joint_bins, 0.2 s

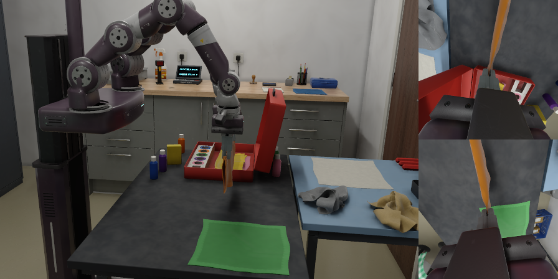R joints -1 46 2 100 0 33 -88, 491 -178 194, -1 0 -100, 100 -1 -1, 3. L joints -22 41 9 99 0 18 -69, 493 17 195, 20 -8 -98, -98 0 -20, 4. Torso joints 811. Base. Camera 569 -1372 586, -11 95 -28, 99 12 1

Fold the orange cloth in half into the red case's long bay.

128 128 128 128 128 128 128 0 128 128 128 128 128 128 128 17 128 128 128 128
